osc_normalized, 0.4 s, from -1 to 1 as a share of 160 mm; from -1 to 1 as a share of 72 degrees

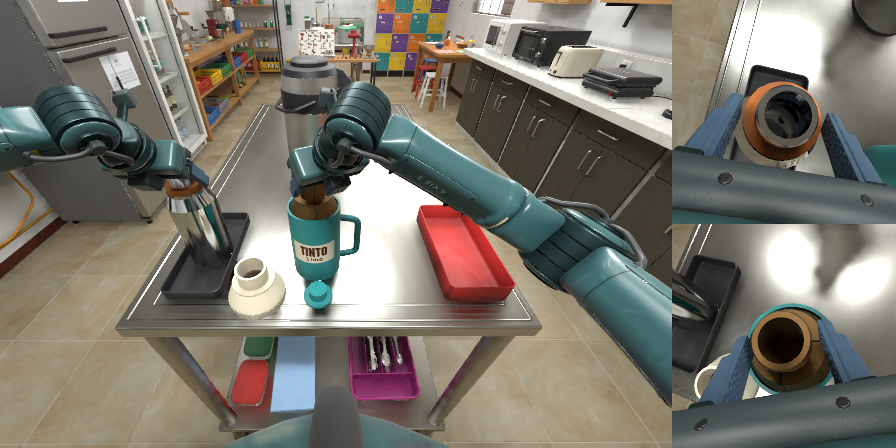R 540 42 1115, 56 32 -76, 48 -88 -1, 60. L 567 295 1110, 65 0 -76, 1 -100 1, 73. Base. Head 0 40. Camera 114 0 1382, 76 0 -65, 0 -100 0

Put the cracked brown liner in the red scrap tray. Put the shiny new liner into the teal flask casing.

[0.000, 0.000, 0.000, 0.000, 0.000, 0.000, -0.09, -0.001, -0.007, 0.073, 0.000, 0.000, 0.000, -0.26, 0.000, 0.000, 0.000, 0.000, 0.000]
